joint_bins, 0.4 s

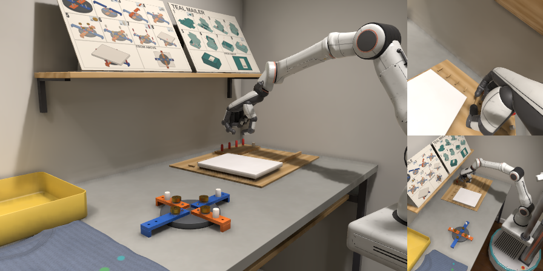R joints 2 25 82 13 50 -51, 757 70 116, -4 6 -100, 92 39 -1, 12, tips 24 43 154, 25 91 156, 9 61 105, -14 56 93, -30 55 84. Torso joints 368. Base. Camera -278 972 358, 81 -56 -18, -57 -82 0

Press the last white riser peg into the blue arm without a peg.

148 154 95 103 122 170 23 128 128 128 128 128 128 128 128 128 128 128 128 128 128 128 128 128 128 128
